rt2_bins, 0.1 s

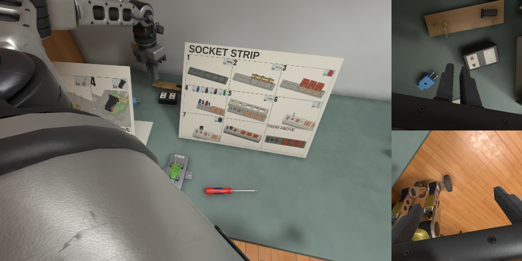R 270 -353 1141, 0 0 -100, 0 -100 0, 110. L 386 579 904, 1 -1 -100, 15 -99 1, 11. Base. Head 46 53. Camera 92 53 1329, 42 43 -80, 72 -70 0

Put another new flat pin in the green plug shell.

0 128 128 128 128 128 128 0 131 134 119 128 127 148 229 128 128 128 128 128
